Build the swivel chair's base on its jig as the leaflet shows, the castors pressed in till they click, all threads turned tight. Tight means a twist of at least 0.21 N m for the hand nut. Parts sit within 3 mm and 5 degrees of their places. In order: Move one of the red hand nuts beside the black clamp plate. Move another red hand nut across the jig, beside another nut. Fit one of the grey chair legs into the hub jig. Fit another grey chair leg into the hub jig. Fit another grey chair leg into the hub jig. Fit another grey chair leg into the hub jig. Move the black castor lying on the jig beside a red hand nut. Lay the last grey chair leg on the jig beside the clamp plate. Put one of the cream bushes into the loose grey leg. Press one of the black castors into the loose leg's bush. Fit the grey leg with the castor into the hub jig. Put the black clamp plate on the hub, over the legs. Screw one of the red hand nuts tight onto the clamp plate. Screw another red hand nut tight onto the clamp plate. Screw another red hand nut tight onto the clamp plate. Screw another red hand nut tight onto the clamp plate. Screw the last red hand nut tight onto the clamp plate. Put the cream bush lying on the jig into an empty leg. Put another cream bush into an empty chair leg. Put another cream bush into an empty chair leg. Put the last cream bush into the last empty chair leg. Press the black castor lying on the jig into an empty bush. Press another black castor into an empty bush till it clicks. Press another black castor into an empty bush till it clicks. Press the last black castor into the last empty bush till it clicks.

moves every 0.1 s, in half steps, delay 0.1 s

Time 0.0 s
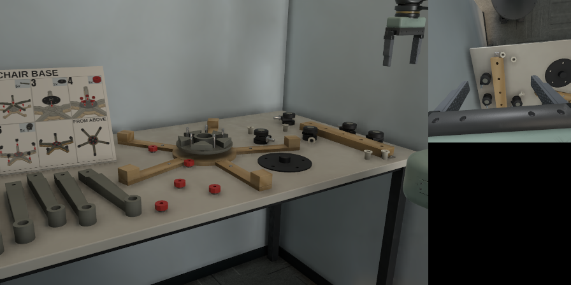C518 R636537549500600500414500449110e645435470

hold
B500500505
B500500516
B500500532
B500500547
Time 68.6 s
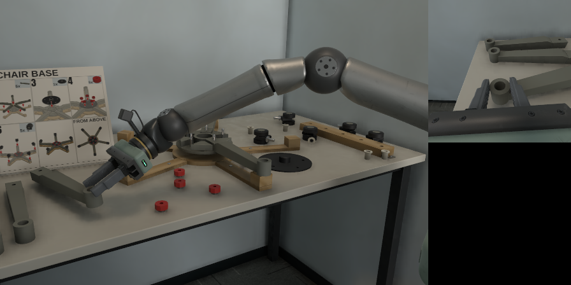C518 R440593453433549444436499577035e563529476

R585500537501460496500
R585500537498462499500
R586498538497462500500
R586496538494462500500
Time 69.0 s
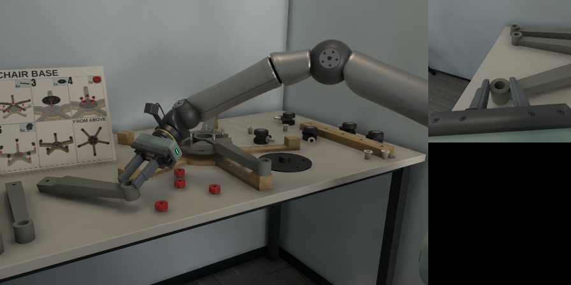C518 R459593461453550428416500555035e568528485

R585498537492462503500
R585498537488464505500
R577498536486468507500
R566502531488472508500
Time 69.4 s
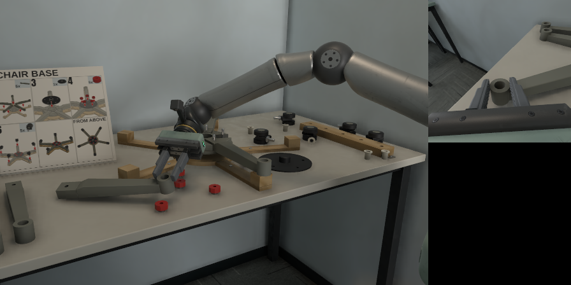C518 R478592470474544414404502529035e572532494

R547512523491480508500
R526524513493488505500
R512528505
R504530501
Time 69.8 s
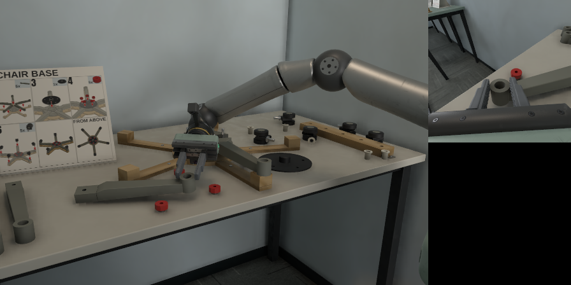C518 R486595474484538409401500517035e573536498

R501524498
R498516499
R500508500501498496500
hold
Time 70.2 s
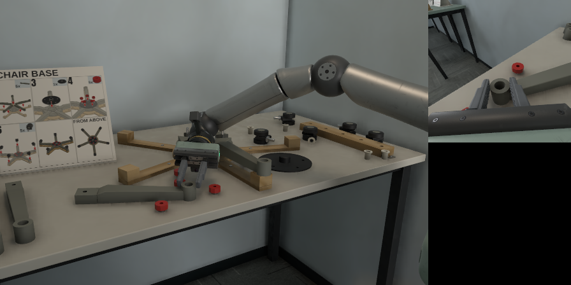C518 R487599474484537409401499517035e572539498

hold
hold
R500504497500500500521
hold
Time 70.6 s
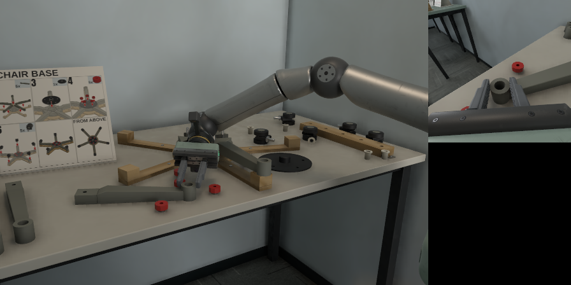C518 R487599474485537409401500517036e572539498

hold
R501500498
hold
hold
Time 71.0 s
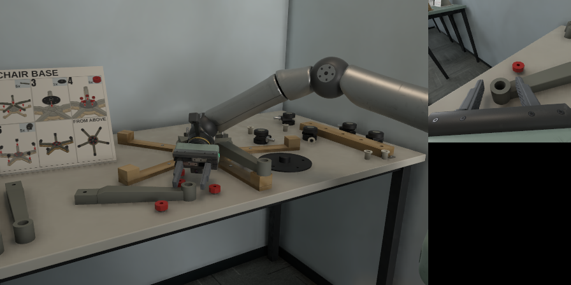C518 R487600474485538409401500516056e572539498

hold
R500490500
R497480500503502500500
R487470499508508494500
R473468497513518488504
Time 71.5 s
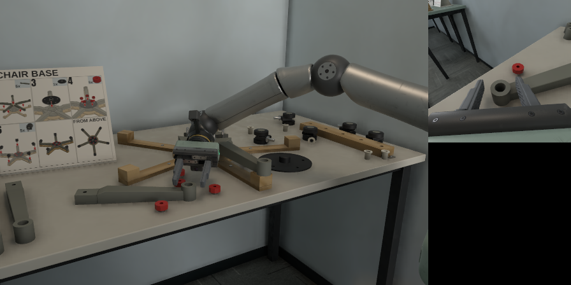C518 R486597474484539409402500518056e573535497

R451474495523536480500
R433484494531552474500
R420488494532566475500
R415492497530576481500
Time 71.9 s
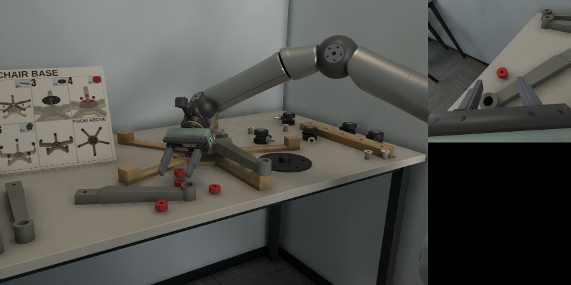C518 R474592472466559427413510548060e573520486

R413488498523582489500
R413488498518582497500
R419486498513580506500
R426484499507574514500
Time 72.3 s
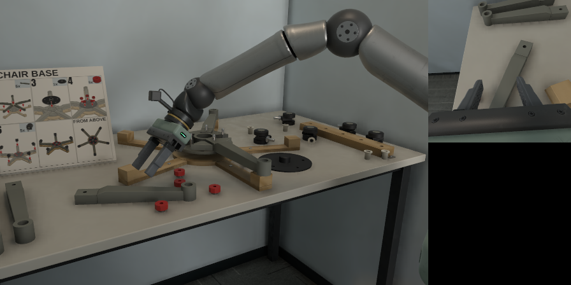C518 R455589472437571467457504590060e571510468

R446486501504556514500
R466492502501534511500
R483496501501518508500
hold
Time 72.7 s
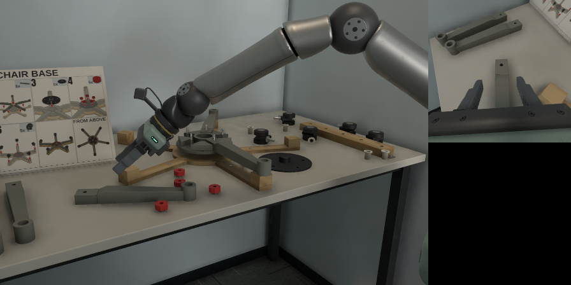C518 R445587472424564493491500600060e569509459

hold
hold
R496512499
R489524498
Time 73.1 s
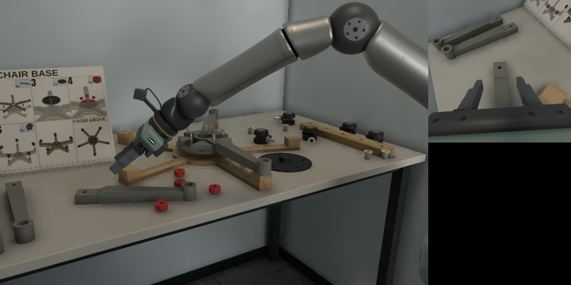C518 R444587472423564495493500600060e569510459

R480540498
R474550499
R474556499501502498500
R477550499
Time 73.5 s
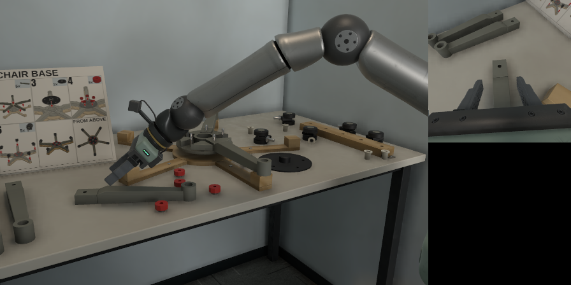C518 R440597472423564495493500600060e563519459

R484540497
R490530502
R493520502499500502500
R497512500
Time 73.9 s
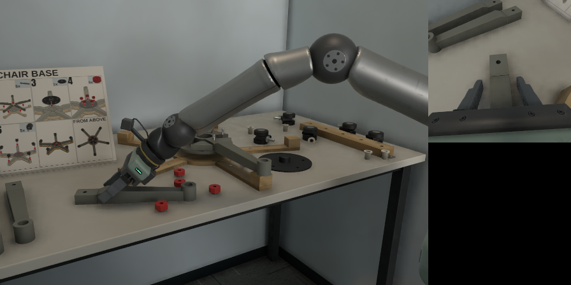C518 R437604471424564495494499600060e560524459

R500506500
hold
hold
R500500500500500500460
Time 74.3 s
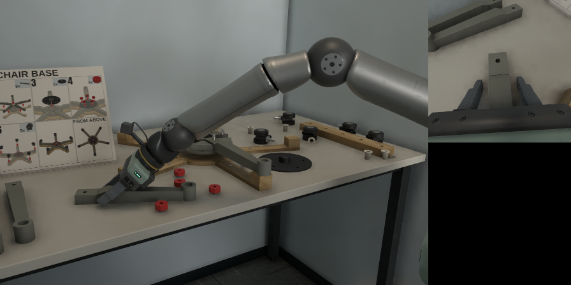C518 R436606471423564495493500600060e560526461

R500500500500500500460
R500500500500500500460
R498500499500500500490
R500500500500500500490
R500500500500500500490
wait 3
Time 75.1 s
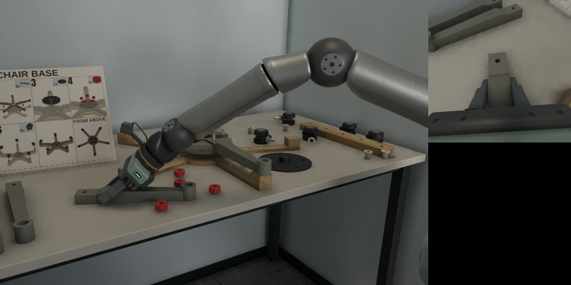C518 R436606471423564495493500600036e560526461

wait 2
R500490500
R502478501
R511456509
R523440523501498498500
